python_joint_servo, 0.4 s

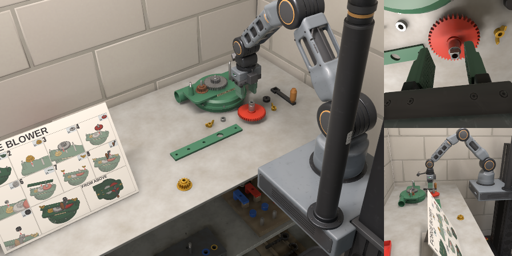R joints 3 37 100 0 43 -1, 533 -27 107, 0 -1 -100, -3 -100 1, 45. Torso joints 583. Base. Camera -552 787 1015, 69 -37 -62, -52 -85 -7
arm.servo_j([0.056, 0.645, 1.744, -0.008, 0.749, -0.017])
arm.gripper.move(0.045)
torso.move(0.583)
base.move(0.000, 0.000, 0.000)

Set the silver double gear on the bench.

arm.servo_j([0.007, 0.849, 1.254, -0.006, 1.036, -0.141])
arm.gripper.move(0.056)
